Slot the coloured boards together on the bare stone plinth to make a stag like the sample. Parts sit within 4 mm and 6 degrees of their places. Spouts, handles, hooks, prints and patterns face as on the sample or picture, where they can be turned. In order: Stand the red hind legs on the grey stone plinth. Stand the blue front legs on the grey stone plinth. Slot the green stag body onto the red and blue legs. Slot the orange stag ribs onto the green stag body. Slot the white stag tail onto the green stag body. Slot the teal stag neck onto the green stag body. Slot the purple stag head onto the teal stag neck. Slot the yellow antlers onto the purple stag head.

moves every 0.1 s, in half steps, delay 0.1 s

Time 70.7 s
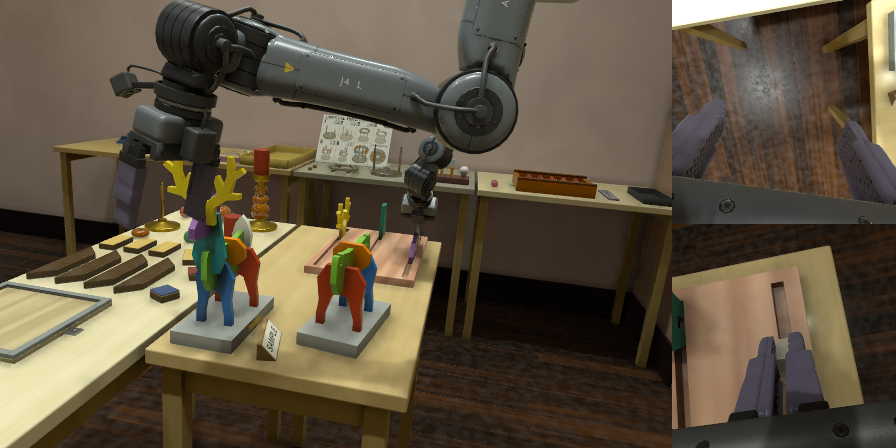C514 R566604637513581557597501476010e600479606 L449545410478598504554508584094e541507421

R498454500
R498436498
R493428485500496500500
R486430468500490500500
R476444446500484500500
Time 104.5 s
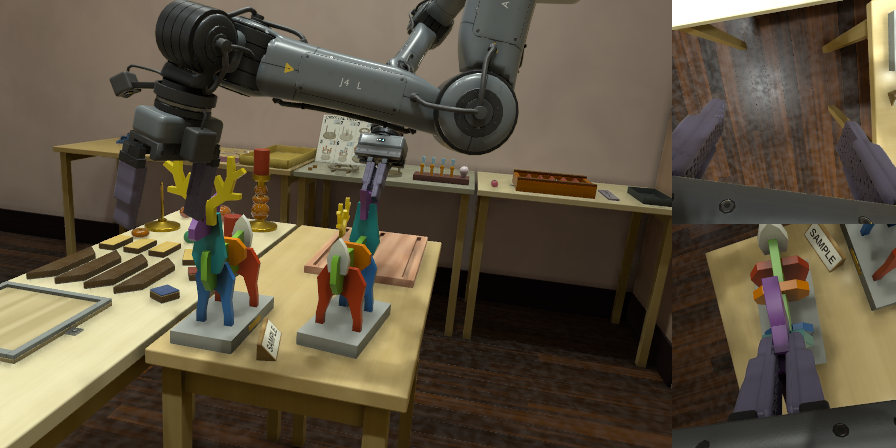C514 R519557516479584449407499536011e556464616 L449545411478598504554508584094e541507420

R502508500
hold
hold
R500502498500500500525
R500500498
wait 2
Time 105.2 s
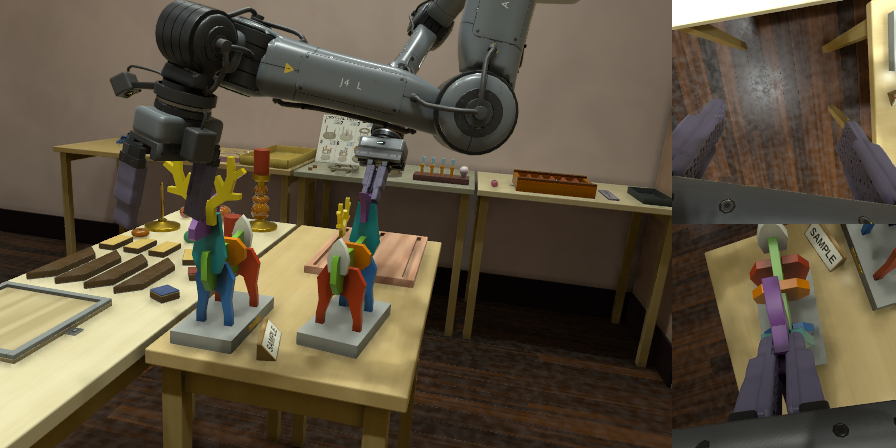C514 R519558516479583449407499536011e557464616 L449545411478598504554508584094e541507420

hold
hold
hold
hold
R500492500
R500482500
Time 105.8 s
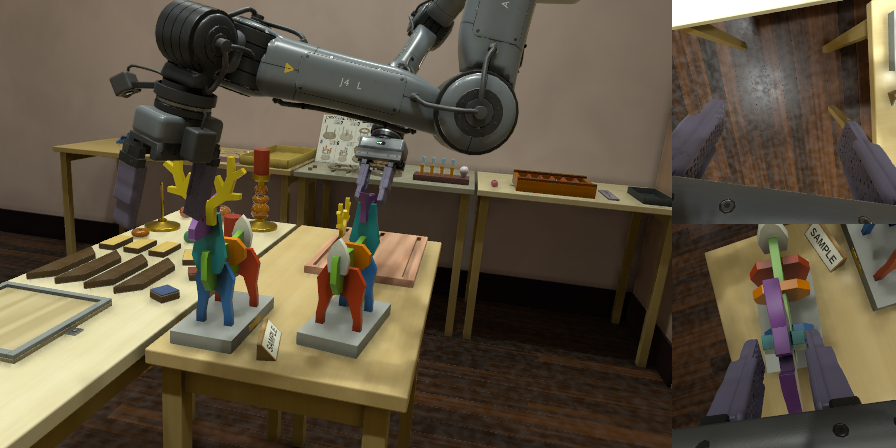C514 R519558516479583449407499536036e557464616 L449545410478598504554508584094e541507420

R498470502500502500500
R497460507500506500500
R496462521500514500500
R495472538500526500500
R490490557498540500500
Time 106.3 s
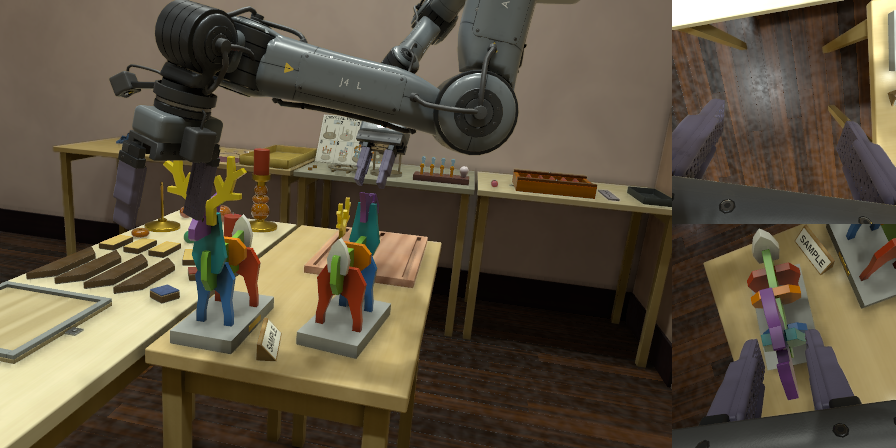C514 R518549520475583451410499544036e559460619 L449545410478598504554508584094e541507420

R487508574498550500500
R486518586500556500500
R484522590500560500500
R487524592498562502500
R487524594500562502500
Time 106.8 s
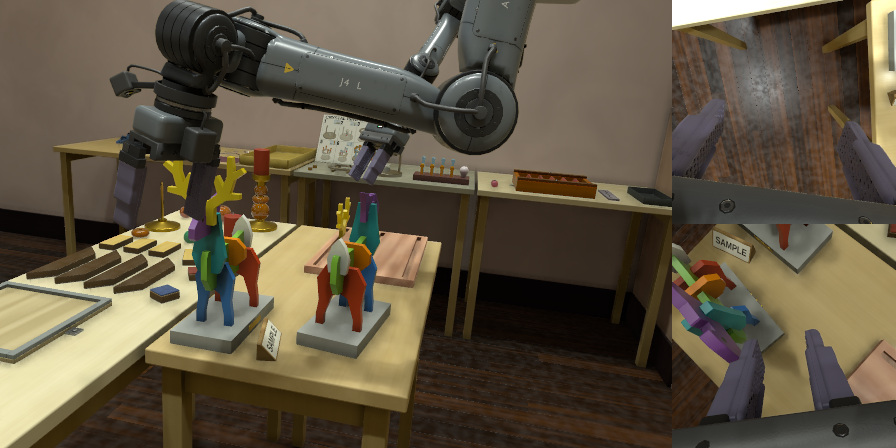C514 R515552541454583468443500582036e574455624 L449545411478598504554508584094e541507420

R489524594500560500500
R489524594500560502500
R489524594500562502500e506504499
R491524593500562502500e500506498
R489522592500560502500
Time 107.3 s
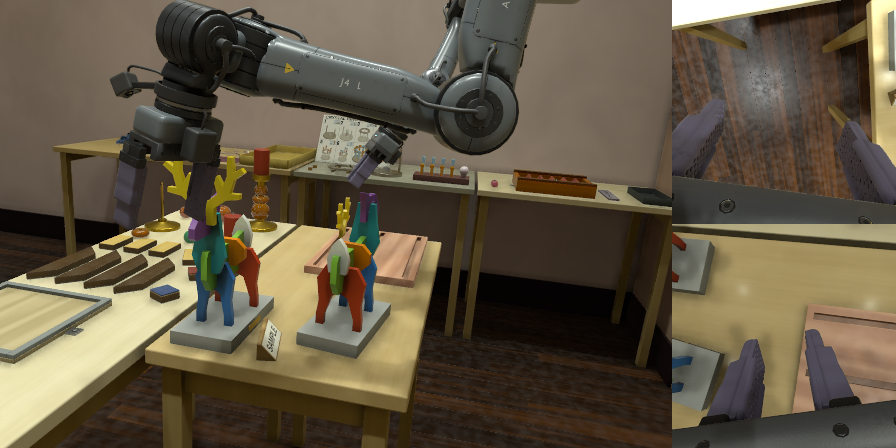C514 R512558568443582499499500600036e581454625 L449545410478598504554508584094e541507420

R495524591500560500500
R495524593500560500500
R495524593500562500500
R495522593502562500500
R497522592502560502500
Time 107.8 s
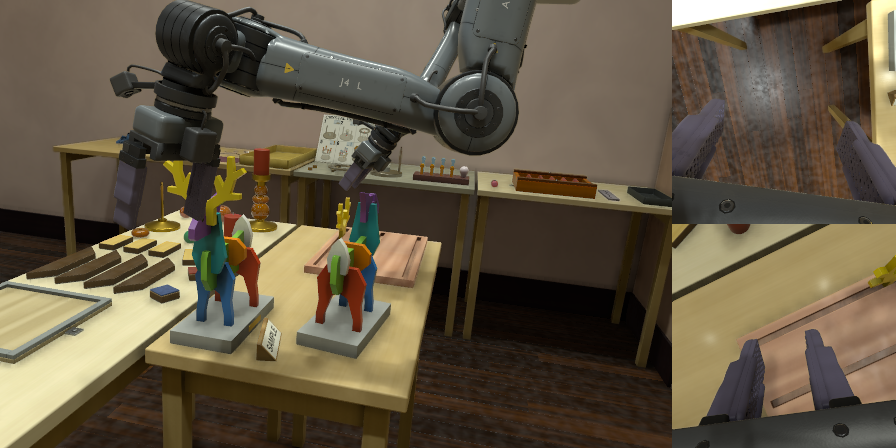C514 R510565594452582531554500584036e580456624 L449545411478598504554508584094e541507420

R499522592500560502500
R499524590500562500500
R497522590500562500500
R498522588500560500500
R503524589502562500500
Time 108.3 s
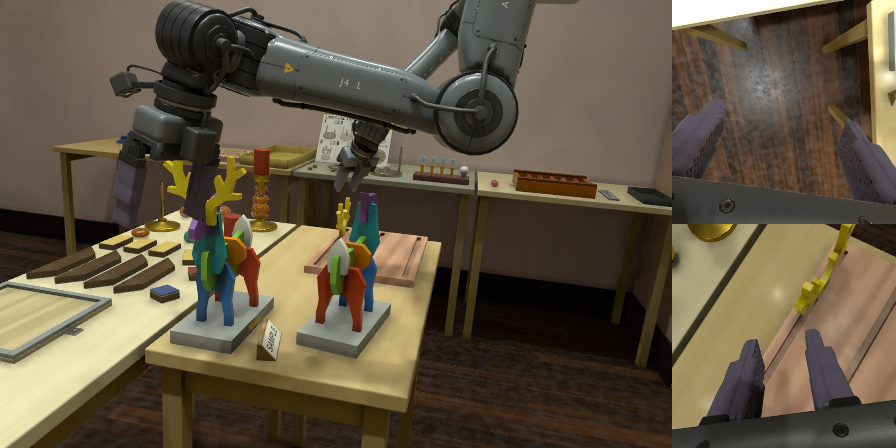C514 R509571619476581553592501540036e578462621 L449545410478598504554508584094e541507420

R502524585502562500500
R503524579500558500500
R503526573500552500500
R502526557500542500500
R499524537500530500500
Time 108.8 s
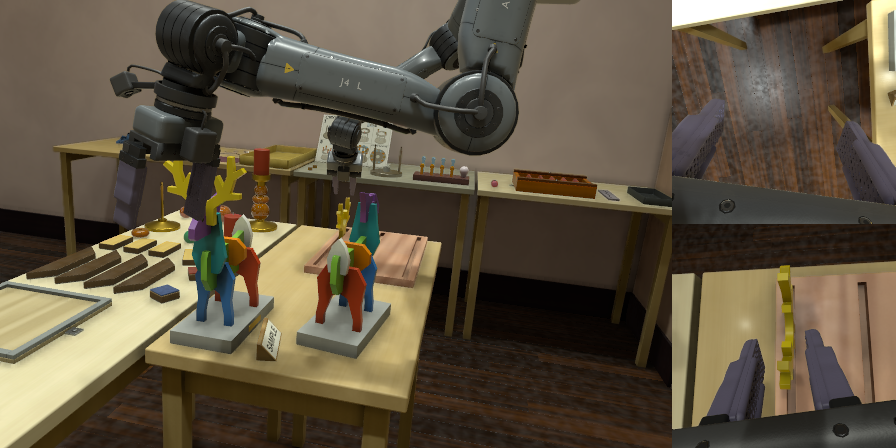C514 R510578641507581558599501487036e571475612 L449545411478598504554508584094e541507420

R500520520502516500500
R498514509502506500500
hold
hold
hold
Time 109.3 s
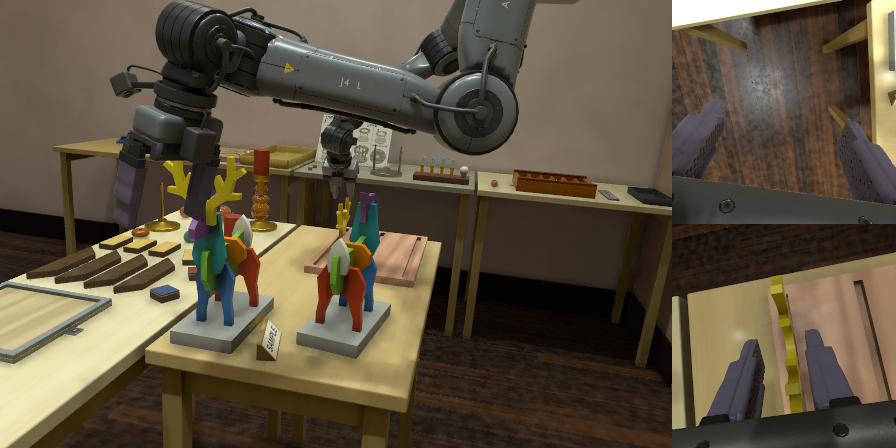C514 R510582645514581557597500476036e566479608 L449545411478598504554508584094e541507420

hold
R500510500
R500520500
R500534498
R500546500
R500556500
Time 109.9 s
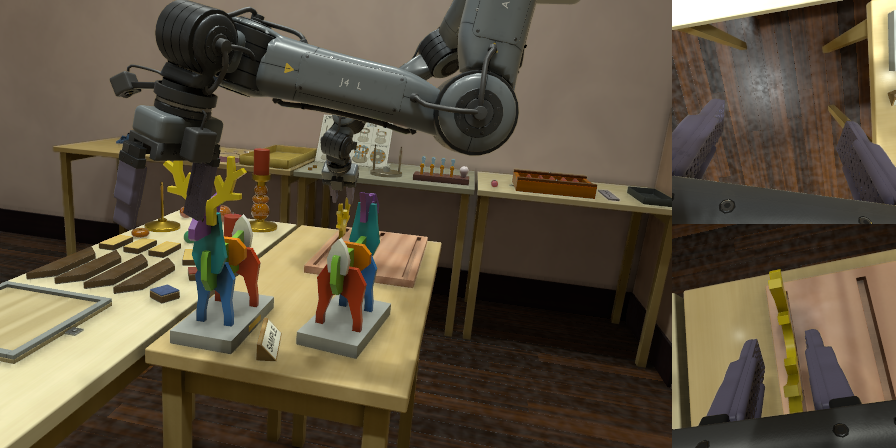C514 R510587645514581557597500476036e564481606 L449545411478598504554508584094e541507420

R500558500
R500552500
R500544500
R500532500
R500522500
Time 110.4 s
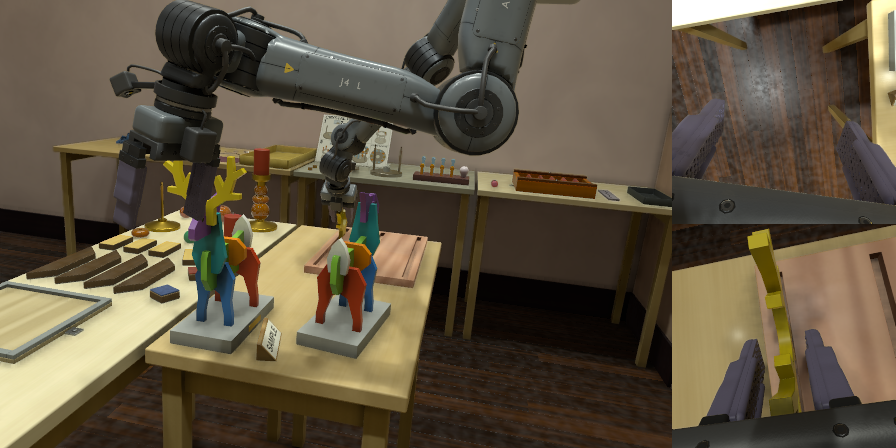C514 R510601645514581557597500476036e554487596 L449545411478598504554508584094e541507420

R500510500
hold
hold
hold
R500500500498500500464
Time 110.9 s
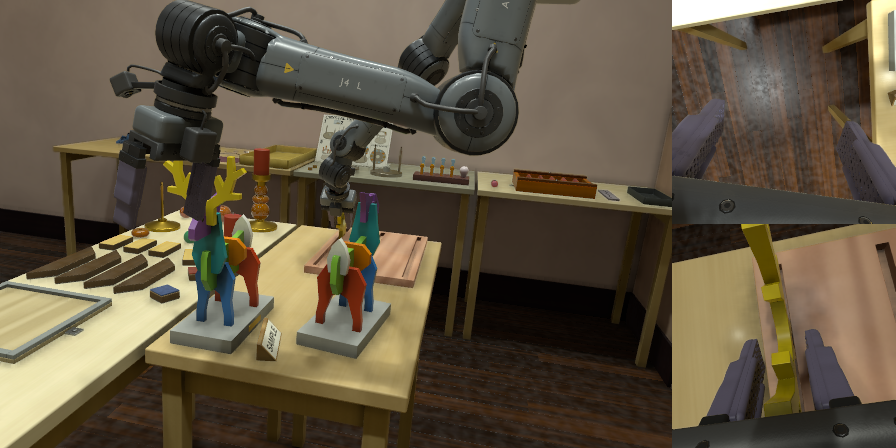C514 R510604645514581558597500476036e551488592 L449545411478598504554508584094e541507420

hold
R500500500500500500500
hold
hold
hold
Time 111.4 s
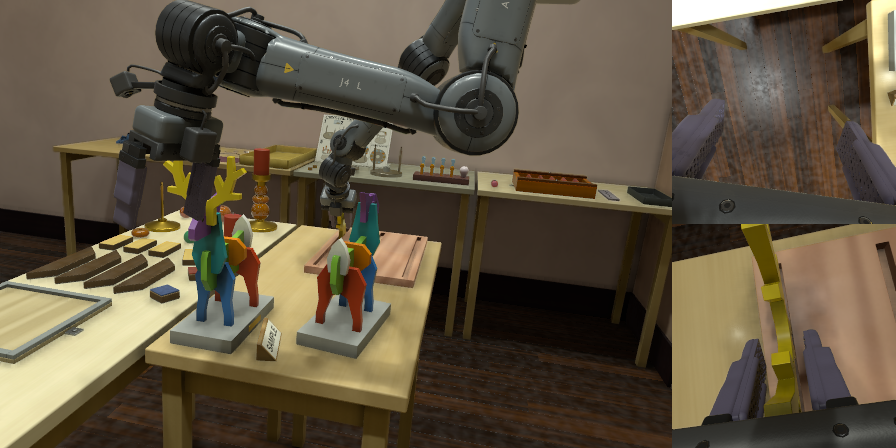C514 R510604645514581557597500476026e551488592 L449545411478598504554508584094e541507420

hold
hold
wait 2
R500490500
R500476498
R500454500
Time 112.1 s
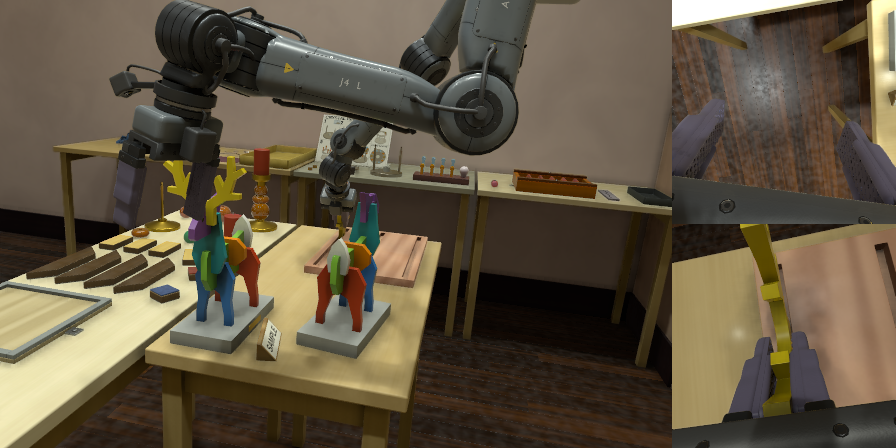C514 R510603645513581557597500476015e552488593 L449545410478598504554508584094e541507420

R502436498
R502424487500496500500
R502424469500490500500
R506434446498482498500
R508446425498474498500
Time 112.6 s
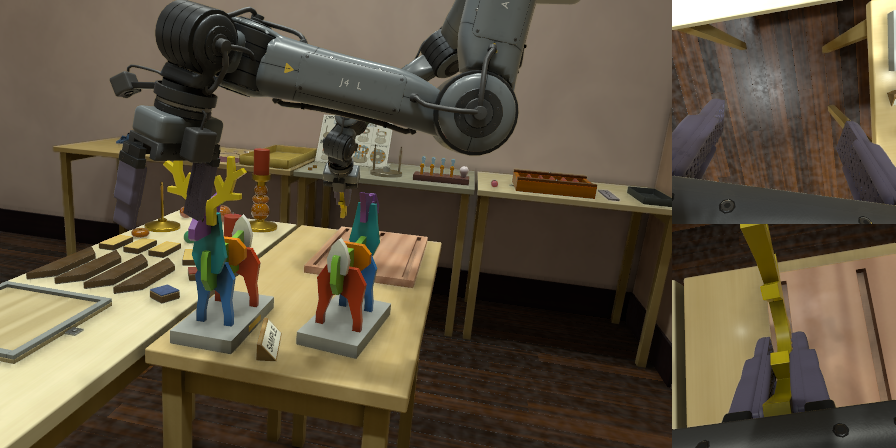C514 R510584640510581558598501482015e566480607 L449545411478598504554508584094e541507420

R508454411500470500500
R508460403500468500500
R509462399498468498500
R511462398498468498500
R509460399498466500500
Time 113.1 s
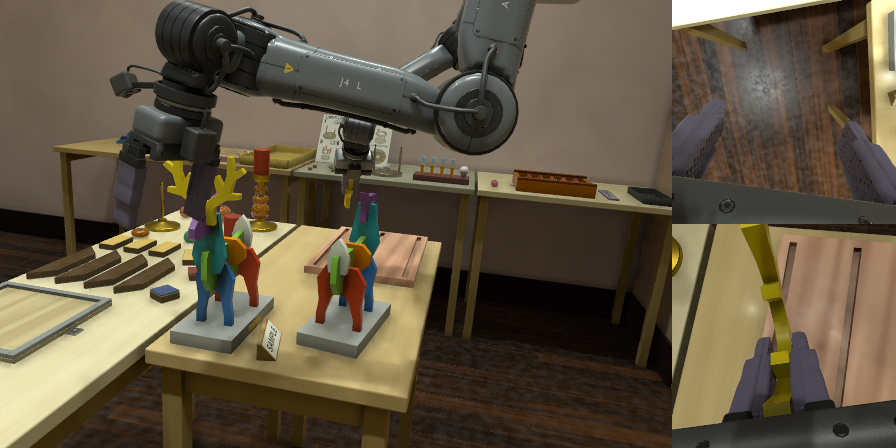C514 R512572614493582557599500511015e577475613 L449545411478598504554508584094e541507420

R509462399500466500500
R507462399500468498500
R507462399498468498500
R509460399498466498500
R509460399500466500500
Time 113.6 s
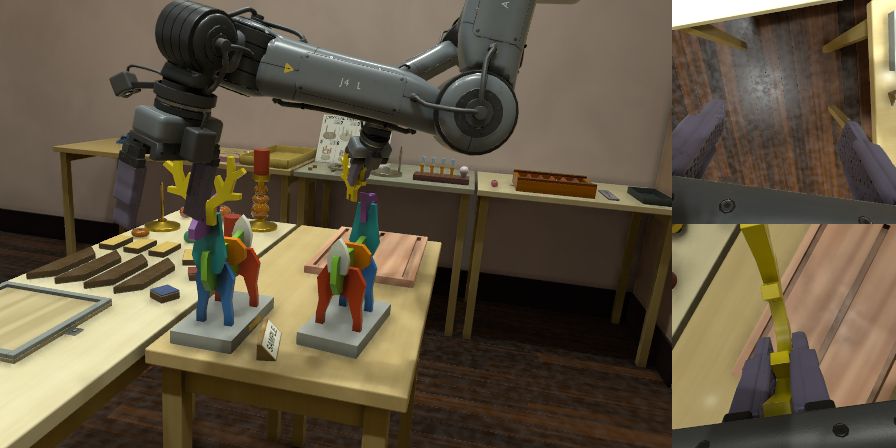C514 R515560586476583551591500542015e579474614 L449545410478598504554508584094e541507420

R509462397500468500500
R509460399500468500500
R511460398498466498500
R509460397498466498500
R507460399500468500500
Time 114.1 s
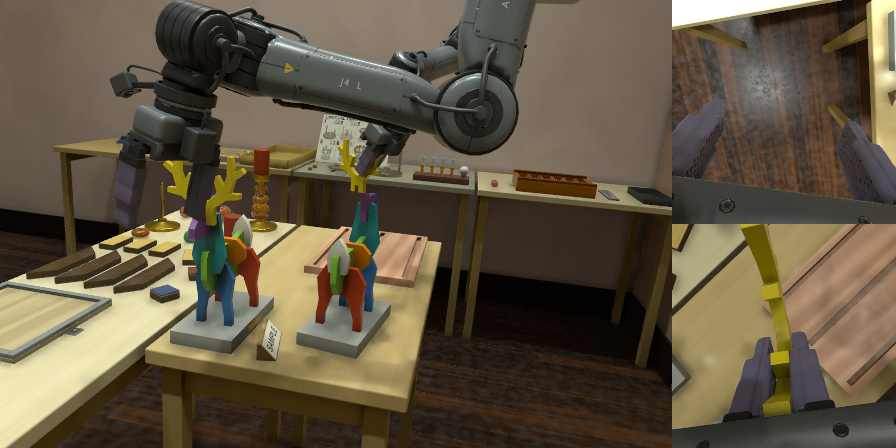C514 R518549558462583540572500569015e578480609 L449545411478598504554508584094e541507420

R511462396500468500500
R511460396500466498500
R511462398500468498500
R509470409500472500500
R508482421500474500500
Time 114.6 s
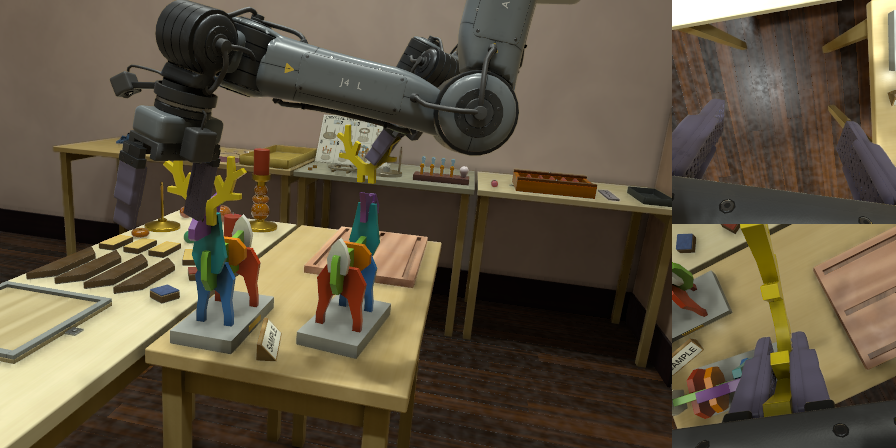C514 R521539529452584526548500588015e577492595 L449545411478598504554508584094e541507420

R505498442498480500500
R504510465498488500500
R501514484
R501516496
R500510500500500498500
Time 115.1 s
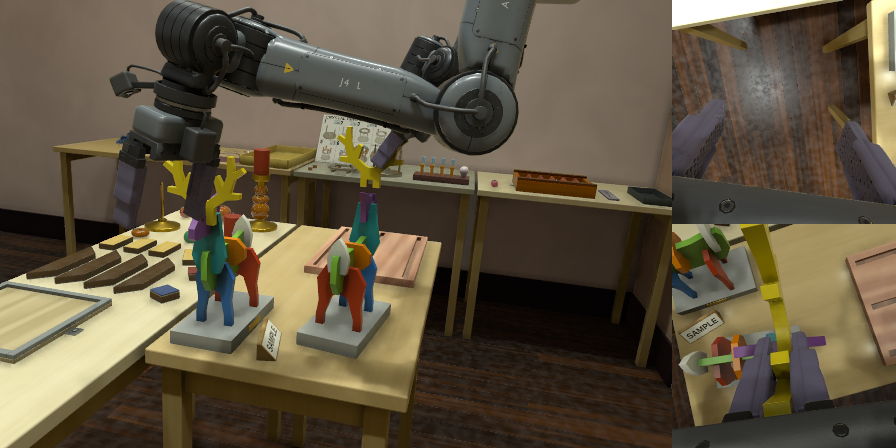C514 R522539518449584519536500593015e572497588 L449545410478598504554508584094e541507420

hold
hold
hold
R502506500
R504512499
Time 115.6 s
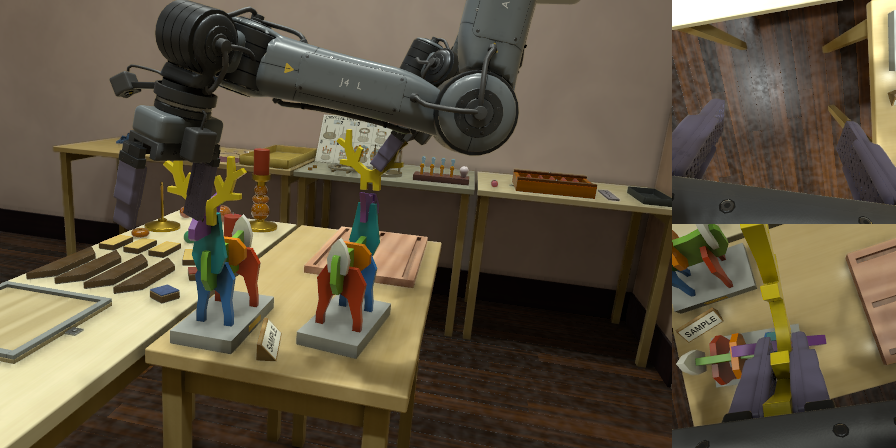C514 R522540518450584519536500593015e572496588 L449545411478598504554508584094e541507420

R502512498
R500510498
R500510500
R500508500
R500510500
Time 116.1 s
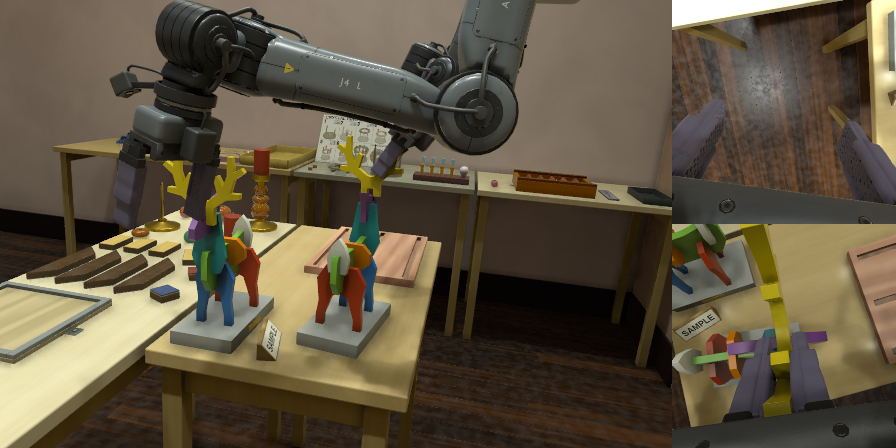C514 R523543518449584519536500593015e569496588 L449545411478598504554508584094e541507420

R502510500
hold
hold
R500502500
hold
hold
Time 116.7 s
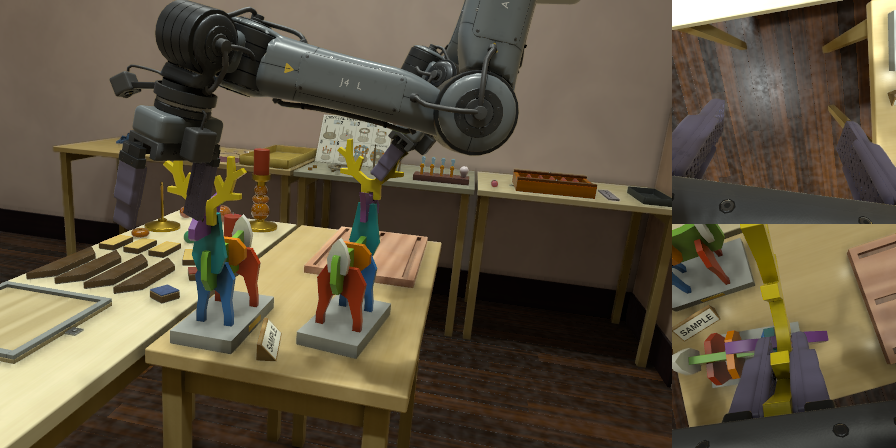C514 R523545518449584519536500593015e568496588 L449545411478598504554508584094e541507420

Re485492507
Re467480518
Re457476522
Re457476520
Re457474518
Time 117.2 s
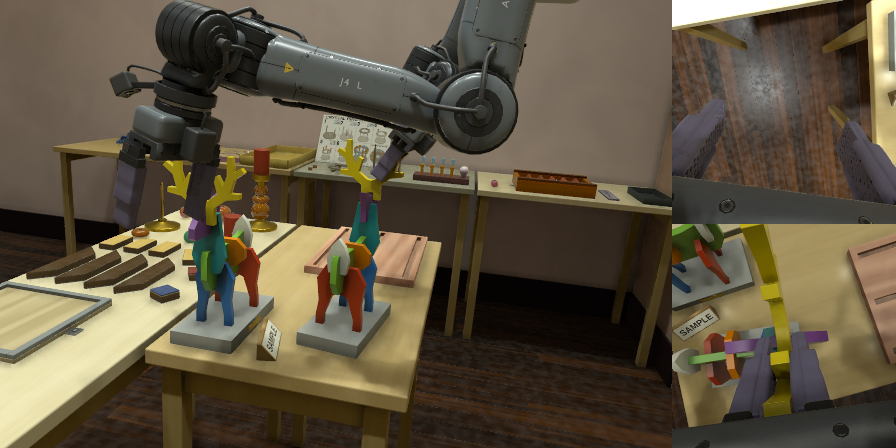C514 R523545518450584520536500593015e562492591 L449545411478598504554508584094e541507421

Re458474516
R500502500e467480510
R500506500e480490504
R500510500
R502510500501500504500
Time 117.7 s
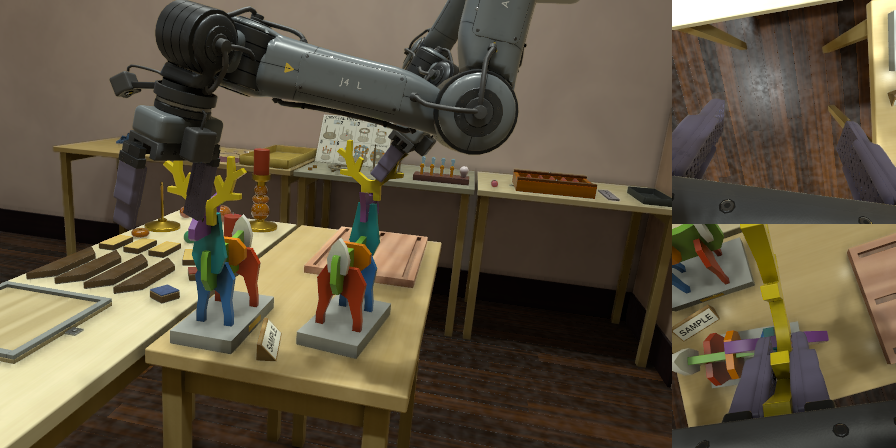C514 R523546518449584519536500593015e552487594 L449545411478598504554508584094e541507421

R504510499501500506500
R504514497503500506500
R504516497503500504500
R502500500500500498500
R500498502497500496500
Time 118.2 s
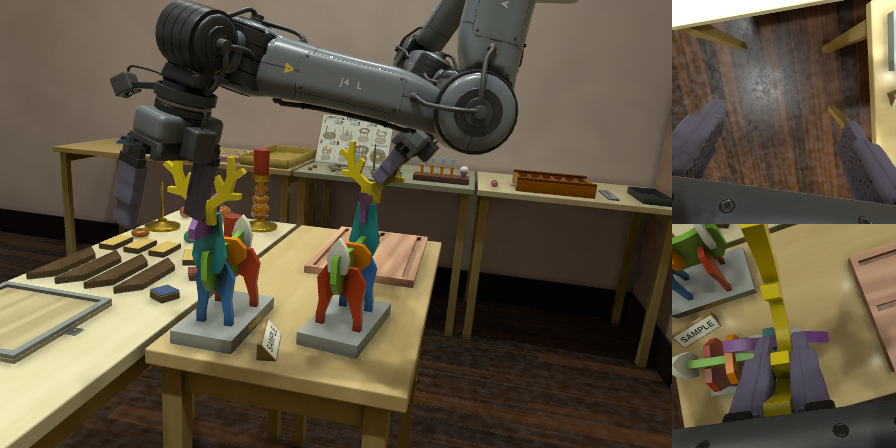C514 R523547518444580522537501593015e546486591 L449545411478598504554508584094e541507421

hold
hold
hold
hold
R502500500502500502500
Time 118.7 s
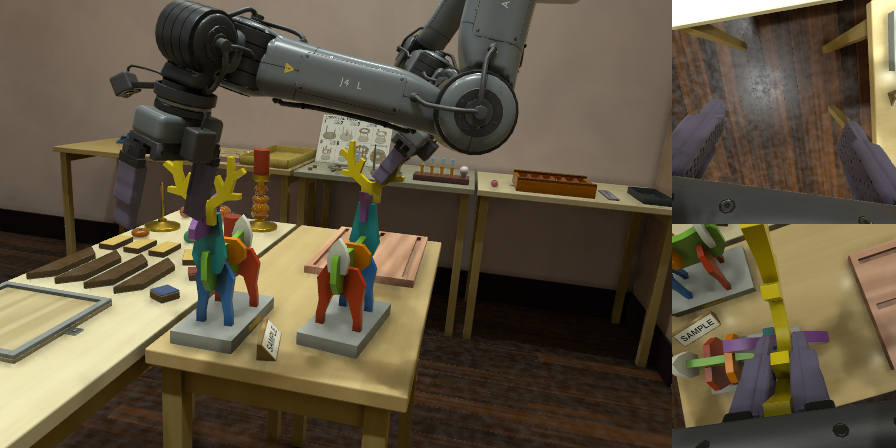C514 R523546518445581521537501593015e548486593 L449545411478598504554508584094e541507420

Re483494497
R502500500e475486499
Re482488501
R500502502501502494500
R499504506502502489500
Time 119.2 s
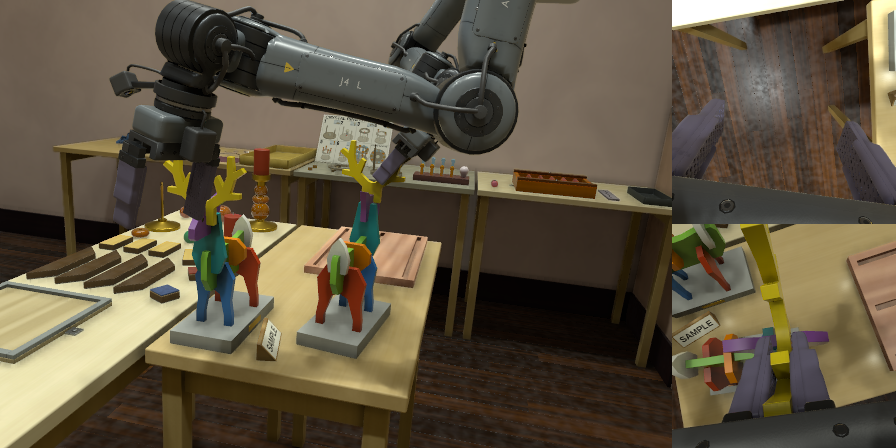C514 R524546518445580522537500593015e544484592 L449545411478598504554508584094e541507421

R505506505506500501500
R508506500507500513500
R502504502491500506500
R498504509477500494500
R502504510486500501500
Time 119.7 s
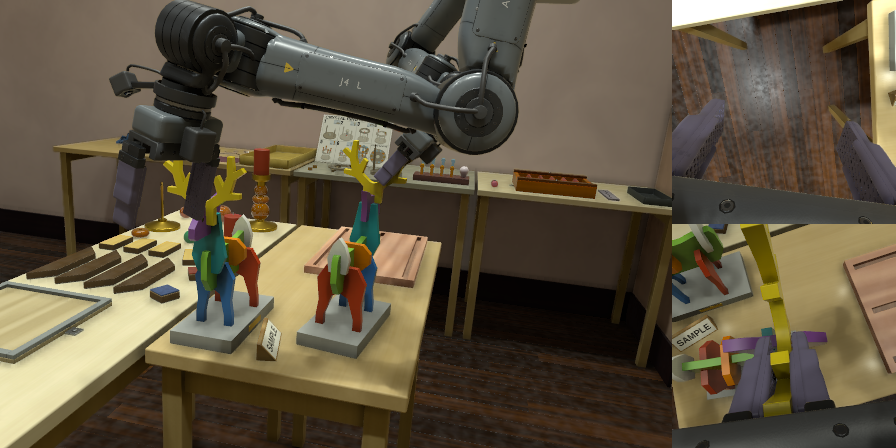C514 R524547518443579522537501593015e542483592 L449545410478598504554508584094e541507420

R506506501500500512500
R503504493507500507500
R497502496509500492500
R498502500504500489500
hold
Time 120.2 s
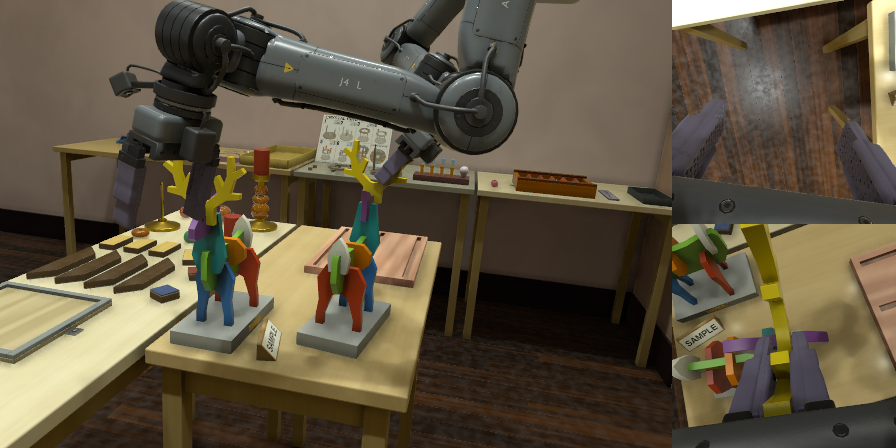C514 R524547519443579520537503593015e541482592 L449545410478598504554508584094e541507420

R498504500
hold
hold
Re492494500
Re477486498
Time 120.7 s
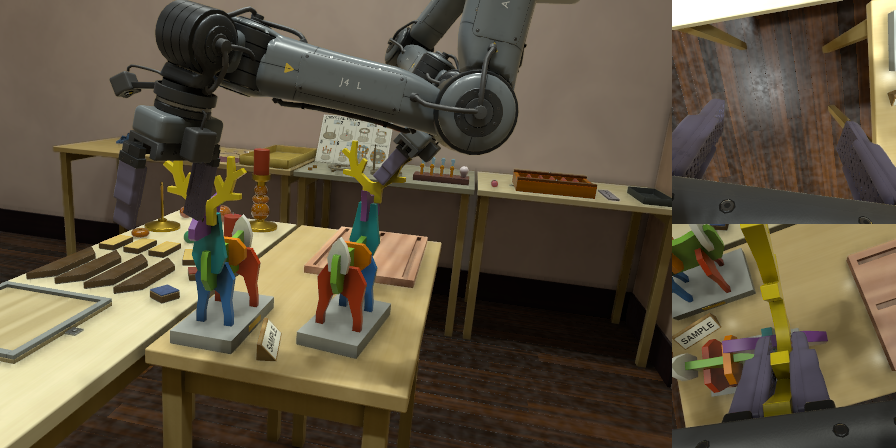C514 R524547519444580520537503593015e542482593 L449545411478598504554508584094e541507420

Re469482496
Re466480494
Re466478492
Re468480490
R502504500499500496500
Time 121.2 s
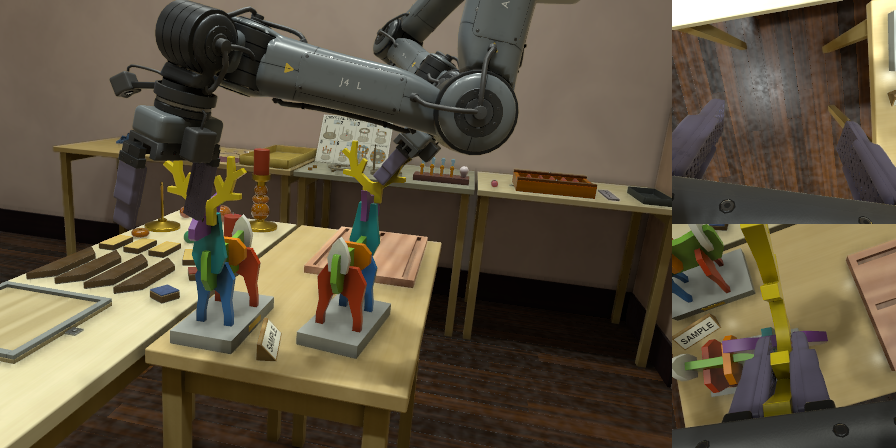C514 R524547519444580521538502593015e534477592 L449545411478598504554508584094e541507420

R504504501499498492500e508498509
R508506500502498500500e493498493
R509508496506500511500e466500462
R507506497496500509500e467488476
R501504506479498496500e493468530
